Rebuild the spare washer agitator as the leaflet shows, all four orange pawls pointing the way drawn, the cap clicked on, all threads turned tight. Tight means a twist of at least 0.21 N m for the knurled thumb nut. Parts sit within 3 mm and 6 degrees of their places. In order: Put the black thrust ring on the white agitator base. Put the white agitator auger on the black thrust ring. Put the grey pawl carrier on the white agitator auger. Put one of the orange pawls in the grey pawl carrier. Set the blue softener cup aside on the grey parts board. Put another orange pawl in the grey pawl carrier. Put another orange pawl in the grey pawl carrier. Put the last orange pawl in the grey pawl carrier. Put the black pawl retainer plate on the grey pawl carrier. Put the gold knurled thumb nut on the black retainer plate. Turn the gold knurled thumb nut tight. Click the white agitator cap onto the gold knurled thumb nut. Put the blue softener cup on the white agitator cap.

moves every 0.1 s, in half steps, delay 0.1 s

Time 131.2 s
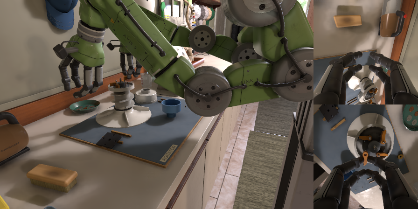C521 R475544460501600500447500585003t518491646i518510646m482505645r482494645e545509447 L447534380459588522422453542017t519516646i518484646m482484646r482516646e529531355

hold
hold
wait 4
R504500500
hold
hold
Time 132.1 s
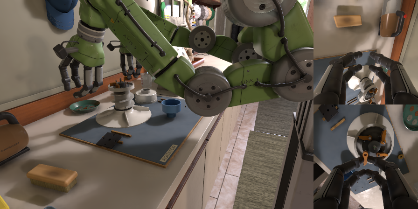C521 R475544460501600500447500585003t518491646i518510646m482505645r482494645e546509447 L447534380459588522422453542017t519516646i518484646m482484646r482516646e529531355

R503498501
hold
R504500503499498503500
R503502505499494503500
R503506505
R503508501
R502508499
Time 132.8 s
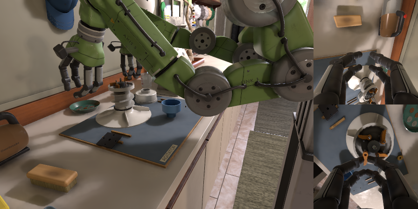C521 R475546461500600500445500583003t518491646i518510646m482505645r482494645e546511448 L447534380459588522422453542017t519516646i518484646m482484646r482516646e529531355

R502508499
R504510500
R504510500
R503508501
R503508501
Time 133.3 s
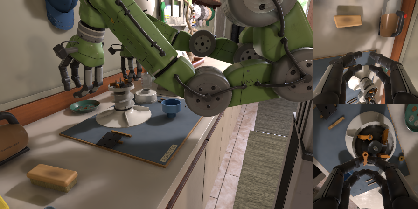C521 R475548461500600500445500583003t518491646i518510646m482505645r482494645e546513448 L447534380459588522422453542017t519516646i518484646m482484646r482516646e529531355

R503506501
hold
Rt500514493i500481491
hold
hold
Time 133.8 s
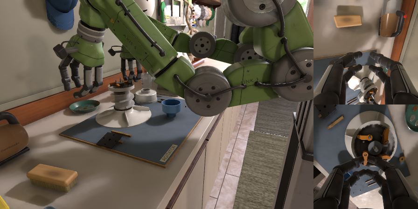C521 R475549461500600500445500583003t518491646i518510646m482505645r482494645e546514448 L447534380459588522422453542017t519516646i518484646m482484646r482516646e529531355

Rt500507497i500490496m500491496r500509496
Rt500499500i500499500m500499500r500501500
Ri500501500m500501500r500499500
Rt500499500i500502500m500501500r500499500
Rt500499499m500502499r500498499
Rt500497500i500502500m500502500r500498500
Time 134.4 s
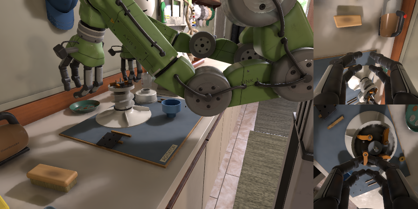C521 R475549461500600500445500583008t518488646i518512647m482507646r482492646e546514448 L447534380459588522422453542017t519516646i518484646m482484646r482516646e529531355

Rt500495500i500505500m500508500r500493500
Ri500504500m500508501r500493501
Rr500494501
hold
Rm500502500
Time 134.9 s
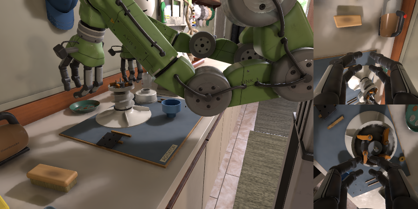C521 R475549461500600500445500583017t518483646i518516647m482516646r482484646e546514448 L447534380459588522422453542017t519516646i518484646m482484646r482516646e529531355

Rr500499500
Rm500501500
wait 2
R502480499
R502460499
R503456501
R504466500
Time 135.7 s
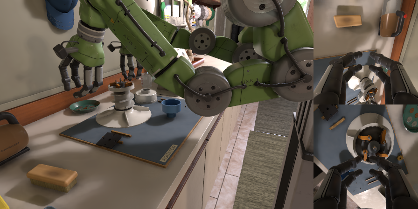C521 R475543461500600500445500583017t518483646i518516647m482516646r482484646e546509448 L447534380459588522422453542017t519516646i518484646m482484646r482516646e529531355

R504480500
R503492501
hold
hold
hold
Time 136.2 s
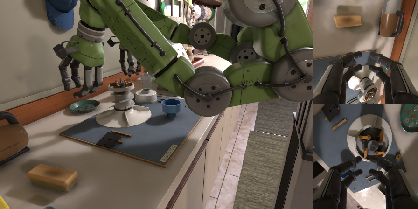C521 R475541461500600500445500583017t518483646i518516647m482516646r482484646e546506448 L447534380459588522422453542017t519516646i518484646m482484646r482516646e529531355

R513498507505476513500 L507512510508480493500t500506500i500494500m500494500r500506500
R522498515512452526500 L513526520514460488500t500512500i500488500m500489500r500512500
R531498524516438530500 L519538531517446482500t500516500i500483500m500484500r500517500
R536496533522434529500 L521546539517438473500t500517500i500482500m500482500r500518500
R540496540527428522500 L521556543517432468500t500517500i500482500m500481500r500518500
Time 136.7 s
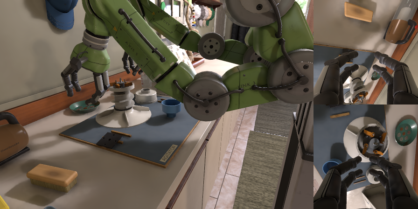C521 R479540466478597507418477552017t518483646i518516647m482516646r482484646e558518447 L450542386464592518407463504049t519533647i518468646m482469647r482532647e529535357

R542496543532426512500 L520562546514428467500i500487500r500513500
R543494545535422506500e525520500 L518566547512424467500e488508520
R543494545539420504500 L517564545510422467500e492496518
R544494544540418499500e530518500 L516562539504424470500m500499500e489490517
R546490543543416491500e515512503 L518558533500428470500e484486520
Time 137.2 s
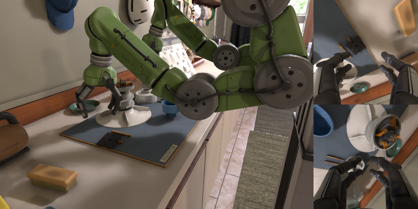C521 R490538478462591515409467475017t518483646i518516647m482516646r482484646e572527447 L455560398484598508422492438073t519544647i518456646m482456647r482544647e526535363

R544490544543416486500e507510505 L514552526496432472500e477486521
R543492545544414485500e503530514 L508546519495442478500e477484517
R543492545545414483500 L505538509495460487500e485494510
R541492546545416483500 L503528501498478492500e493504504
R543490543542416482500e516490500 L501514497e498506501
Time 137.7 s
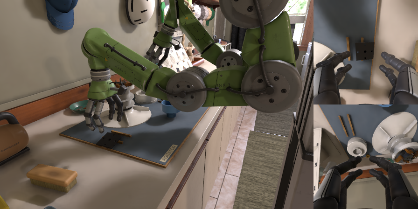C521 R501536491459589521457502410017t518483646i518516647m482516646r482484646e577531449 L457572402500600500456500410073t519544647i518456646m482456647r482544647e522533366

R545492542542418482500 L503506496
R541492542542420482500 L504500498501500502500
R537494539542424482500
R532494535541426483500
R529496532538430482500
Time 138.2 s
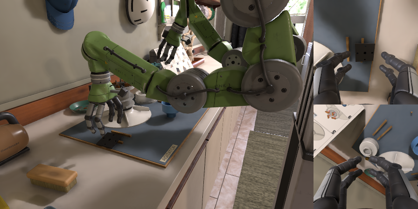C521 R511534502457587524530539413017t518483646i518516647m482516646r482484646e582531449 L458573402500600500457500410073t519544647i518456646m482456647r482544647e522534366

R525498525533434480500
R522498520528438480500
R517496514525444482500
R512498509520452482500
R507500505512470489500
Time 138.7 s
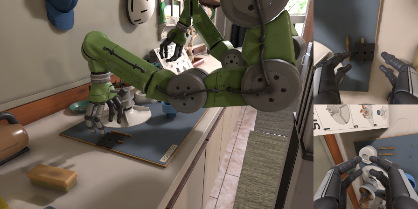C521 R516534507459588523575547454017t518483646i518516647m482516646r482484646e582530452 L457573402500600500457500410073t519544647i518456646m482456647r482544647e522534366

R504498503
hold
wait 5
R501500497
hold
hold
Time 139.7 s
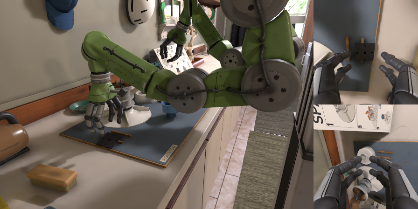C521 R516534508459588523578547458017t518483646i518516647m482516646r482484646e582530452 L457573402500600500457500410073t519544647i518456646m482456647r482544647e522534366

Re481522519
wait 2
L502504499509502495500
L501510497519502490500e493504488
L500514496525502487500e494504485
L502516495523502488500
L501520497514502492500
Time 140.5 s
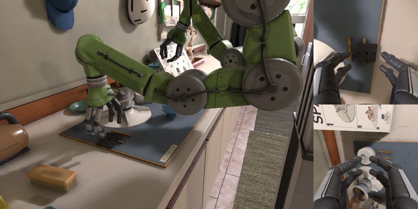C521 R516534508459588522578547458017t518483646i518516647m482516646r482484646e582530452 L458575402508599513456515412073t519544647i518456646m482456647r482544647e521535363

L502524499
L503530501
L502532499
L502526499
L502518499
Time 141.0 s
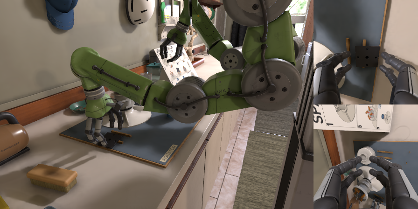C521 R516534508459588522578547458017t518483646i518516647m482516646r482484646e582530452 L458583402510598517456520413073t519544647i518456646m482456647r482544647e521540363

L502510499
hold
L502502499
hold
hold
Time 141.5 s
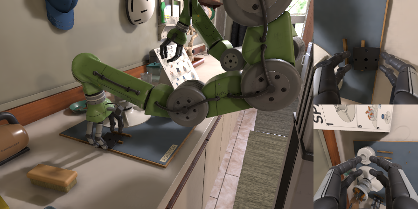C521 R516534508459588523578547458017t518483646i518516647m482516646r482484646e582530452 L458585402510598517456520413073t519544647i518456646m482456647r482544647e521541363

hold
Lt500495500i500505500m500505500r500495500
hold
Lt500495500i500505500m500505500r500495500
Lt500495500i500505500m500505500r500495500
Lt500495500i500505500m500505500r500495500
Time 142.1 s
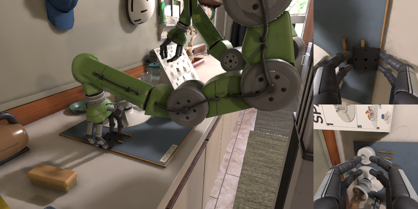C521 R516534508459588523578547458017t518483646i518516647m482516646r482484646e582530452 L458585402510598517456520413062t519539647i518461646m482461647r482539647e521541363

L504500498t499500500i500505500m500505500r500495500
L504502498t500496499i500506499m500506499r500494499
L502504499t500494499i500508499m500509499r500491499
Lm500508499r500492499
hold
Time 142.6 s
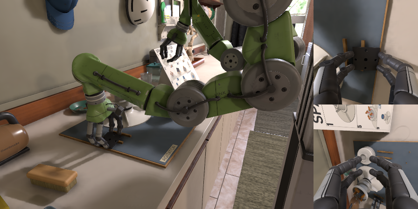C521 R516534508459588523578547458017t518483646i518516647m482516646r482484646e582530452 L458585402510598518456520413055t519535646i518465646m482464646r482535646e521541363

Lt500493499i500510499m500510499r500490499
Lt500493499i500511498m500511498r500489498
Lt500493499i500512498m500512498r500487498
Lt500493499i500513498m500514498r500486498
Lt500492498i500515497m500515497r500484497
L504506498t500491498i500516497m500516497r500483497
L504502498t500490498i500518496m500518496r500482496
L502498499t500489498i500519496m500519496r500480496
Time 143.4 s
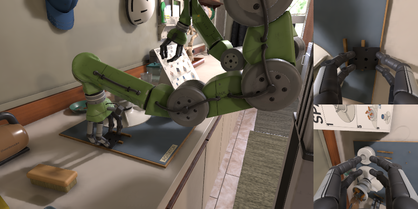C521 R516534508459588523578547458017t518483646i518516647m482516646r482484646e582530452 L458585402509598518456520413049t519531646i518467646m482467646r482534646e521540363

L502492499t500488497i500520495m500520495r500479495
L504482498t500487497i500522495m500522495r500477495
L504476498t500485496i500523494m500523494r500476493
L502480499i500524493m500524493r500474493
Lt500484495i500526492m500526492r500473492
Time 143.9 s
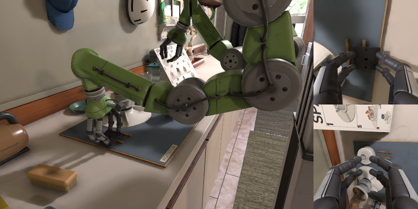C521 R516534508459588523578547458017t518483646i518516647m482516646r482484646e582530452 L458581402510598517456520413048t519532646i518467646m482467646r482534647e521538363

Lt500483495i500527492m500527492r500472492
Lt500482495i500528491m500528491r500470491
Lt500481494i500529490m500530490r500469490
L503486501
L504462503499500503500
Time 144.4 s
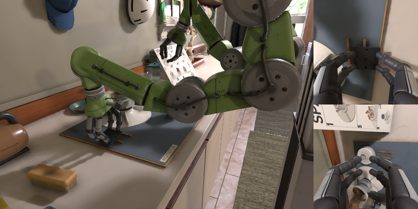C521 R516534508459588522578547458017t518483646i518516647m482516646r482484646e582530452 L458580402510598517456520413048t519531646i518467646m482467646r482534647e521538363

L504442520497500504500
L507432551498500505500
L508428570499500507500
L510424578498502508500
L509424579499502510500
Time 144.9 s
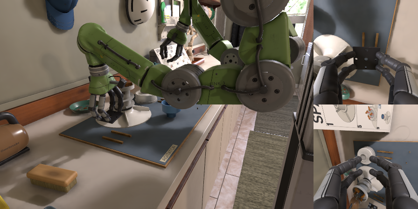C521 R516534508459588523578547458017t518483646i518516647m482516646r482484646e582530452 L459562416504599515454516412048t519531646i518467646m482467646r482534647e518529370

L509424579502500512500
L511426580502500512500
L512428582498500508500
L510436586494502501500
L507444594489502497500
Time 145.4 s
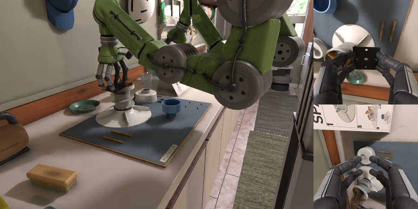C521 R516534508459588523578547458017t518483646i518516647m482516646r482484646e582530452 L461543439497599512453510412048t519531646i518467646m482467646r482534647e513515384

L508458591486502496500
L508474582487502498500
L509490563490500499500
L506500540493500499500
L504506520
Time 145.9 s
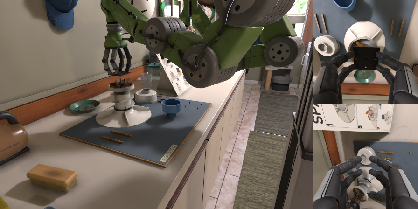C521 R516534508459588522578547458017t518483646i518516647m482516646r482484646e582530452 L463538459500600500452500412048t519531646i518467646m482467646r482534647e508502402

L503506505501500502500
L502504499501500502500
L501504497
L501506497
L500508496
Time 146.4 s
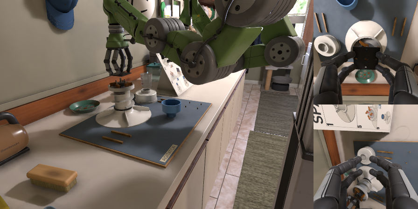C521 R516534508459588522578547458017t518483646i518516647m482516646r482484646e582530452 L463539460500600500452500412048t519531646i518467646m482467646r482534647e508503403

L500506496
L501504497
L501504497
hold
L503502496
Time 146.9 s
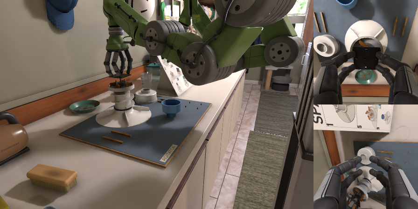C521 R516534508459588522578547458017t518483646i518516647m482516646r482484646e582530452 L463541460500600500452500412048t519531646i518467646m482467646r482534647e508505403

hold
L501500497
hold
hold
L502500495
hold
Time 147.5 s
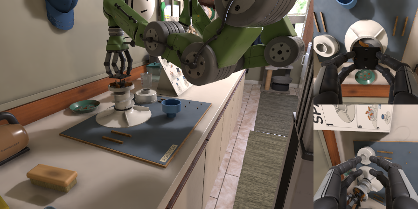C521 R516534508459588522578547458017t518483646i518516647m482516646r482484646e582530452 L463542460500600500452500412048t519531646i518467646m482467646r482534647e508505403

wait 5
L500496496
hold
hold
hold
L503500496
L502504495
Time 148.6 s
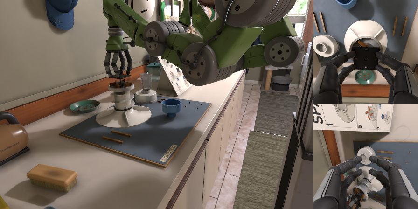C521 R516534508459588522578547458017t518483646i518516647m482516646r482484646e582530452 L462541460500600500452500412048t519531646i518467646m482467646r482534647e508505403

L502506495
L502506495e497500499
L502508495e499498498
L501510497e501500497
L501510497e499502498
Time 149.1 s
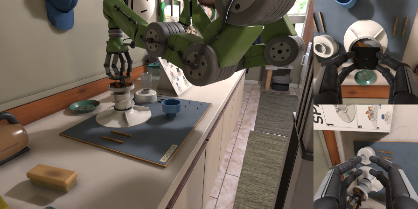C521 R516534508459588522578547458017t518483646i518516647m482516646r482484646e582530452 L463544459500600500452500412048t519531646i518467646m482467646r482534647e508506402

Re498502501 L501508497e500502500
Re498504501 L503508496e500502500
L503508496
L501508497
L500508496
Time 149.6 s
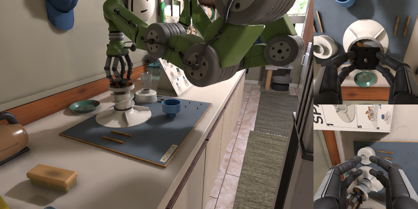C521 R516534508459588522578547458017t518483646i518516647m482516646r482484646e582530452 L463546459500600500452500412048t519531646i518467646m482467646r482534647e509507401

L500506496
hold
L503500496
hold
hold
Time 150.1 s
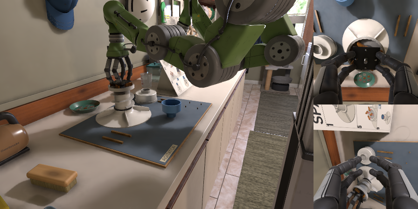C521 R516534508459588522578547458017t518483646i518516647m482516646r482484646e582530452 L463547459500600500452500412048t519531646i518467646m482467646r482534647e509508401

Lt500483495i500527492m500527492r500472492
Lt500492499i500514497m500514497r500484497
Lt500503500i500499500m500499500r500499500
Lt500508500i500494500m500494500r500505500
Lt500509500i500492500m500493500r500506500
Lt500506500i500492500m500492500r500507500
Lt500501500i500496500m500496500r500504500
Li500500501m500499500r500501500
